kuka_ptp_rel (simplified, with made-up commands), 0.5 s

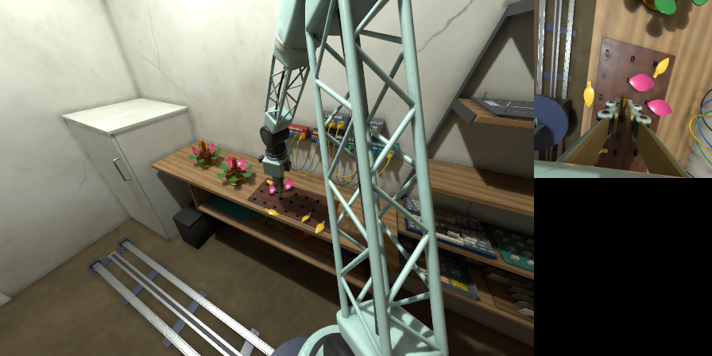R joints 6 30 122 -23 22 -29, 692 -115 85, 12 -16 -98, 68 -71 20, 13. Torso joints 18. Base. Head -20 37. Camera 62 181 682, 75 -27 -60, -34 -94 0

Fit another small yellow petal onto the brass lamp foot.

PTP_REL {A1 0.04, A2 0.51, A3 -0.02, A4 -0.50, A5 -0.46, A6 0.50}
